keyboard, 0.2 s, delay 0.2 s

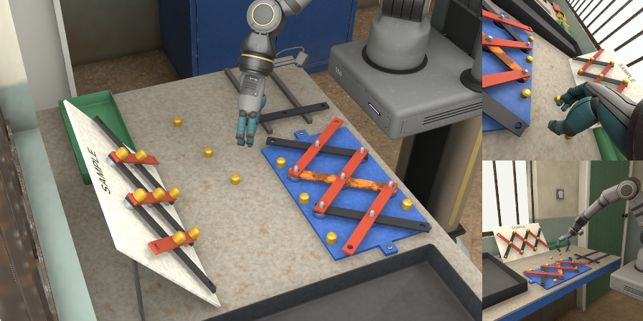R 29 773 947, -4 100 -3, -30 -3 -95, 28, tips 13 19 104, 20 60 105, 5 60 105. Base. Camera 830, 1 66 75, 100 -2 0

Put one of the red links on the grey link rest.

> d13 s2 q8 z2
